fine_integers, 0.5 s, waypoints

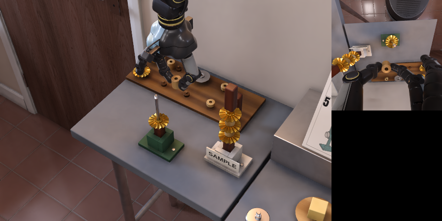R 590 -255 1086, 1 0 -100, -1 100 0, 18, tips 0 -23 175, 30 97 175, 0 18 178, -30 98 175. Camera -74 -903 1952, 48 50 -73, 68 -73 -6
58975,-25539,108582,-107,31314,-6,1828,0,-2344,17537,3034,9720,17535,0,1813,17763,-3034,9848,17471

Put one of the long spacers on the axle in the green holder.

53385,-23572,109645,4,31402,6,363,0,-1736,17358,3034,9536,17628,0,719,17367,-3034,9509,17616
